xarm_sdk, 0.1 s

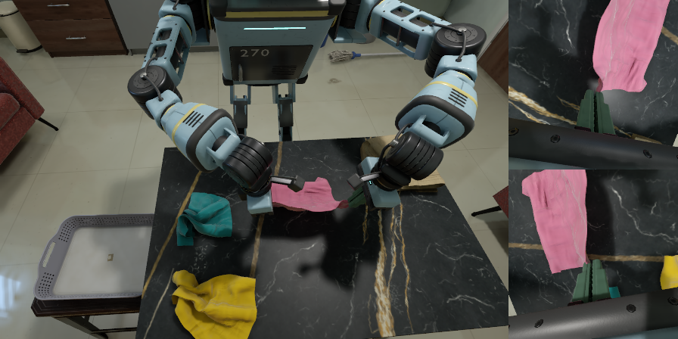R 608 -49 884, -9 22 -97, 100 0 -9, 2. L 609 171 883, -8 -21 -98, -100 -1 9, 2. Base. Camera 918 -103 1471, -58 4 -81, 6 100 1
right.set_servo_cartesian([608.1, -48.9, 883.6, -174.5, -12.8, 89.0])
right.set_gripper_position(14)
left.set_servo_cartesian([609.0, 170.8, 883.5, 174.9, -11.7, -88.3])
left.set_gripper_position(15)
base.move(0.0, 0.0, 0.0)

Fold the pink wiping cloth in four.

right.set_servo_cartesian([606.8, -49.5, 887.6, -174.4, -12.8, 88.9])
right.set_gripper_position(1)
left.set_servo_cartesian([607.3, 169.3, 886.5, 175.4, -11.9, -88.4])
left.set_gripper_position(33)
base.move(0.0, 0.1, 0.0)
